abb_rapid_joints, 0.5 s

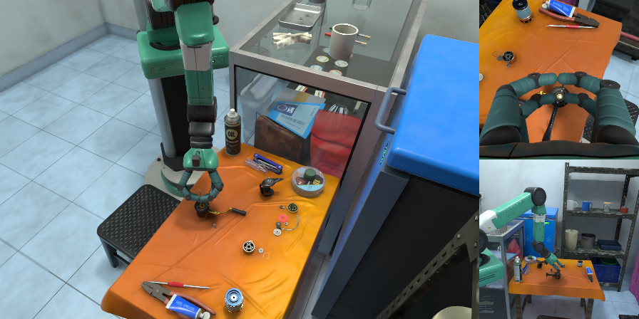R joints -4 58 125 23 -43 90, 582 -29 87, 61 -22 -76, -32 -95 2, 0, tips 18 -9 128, 18 6 127, -18 14 130, -18 -13 130. Torso joints 616. Camera 1104 -75 792, -66 20 -72, 29 96 0
MoveAbsJ [-4.2,58.0,125.2,22.9,-43.3,90.3], vmax, fine, tool0;
g_MoveTo 0.0;
Set_thumb [18.4,-9.4,127.6];
Set_index [18.4,6.1,126.7];
Set_middle [-18.4,14.4,130.4];
Set_ring [-18.4,-13.4,130.0];
Set_torso [616.3];

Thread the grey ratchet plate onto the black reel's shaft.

MoveAbsJ [-4.2,58.2,125.2,22.9,-43.3,90.3], vmax, fine, tool0;
g_MoveTo 16.7;
Set_thumb [18.4,-18.5,129.8];
Set_index [18.4,18.1,129.8];
Set_middle [-18.4,18.4,129.4];
Set_ring [-18.4,-17.4,130.0];
